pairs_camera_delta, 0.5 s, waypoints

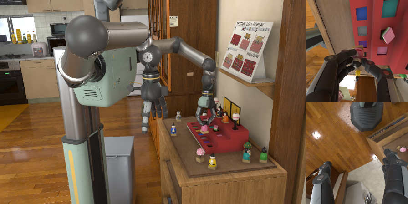R -1 68 967, 4 95 30, 36 -30 89, 126, tips 0 -75 145, 23 74 147, 0 74 147, -23 74 147. L 285 112 1484, -7 99 15, 100 7 -2, 17, tips 0 18 144, 23 -10 146, 0 -17 147, -23 -11 146. Base. Camera 727, -4 -95 -30

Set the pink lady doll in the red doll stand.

R: position x=+0 y=+0 z=+0 | L: position x=+55 y=-18 z=-2 rotation rx=-4.1 ry=-51.2 rz=-10.8 grip=-15 thumb thumb_x=+0 thumb_y=-4 thumb_z=-1 index index_x=+0 index_y=+0 index_z=+0 middle middle_x=+0 middle_y=+6 middle_z=-2 ring ring_x=+0 ring_y=-1 ring_z=+0 | base forward=+0 left=+0 turn_left=+0.0
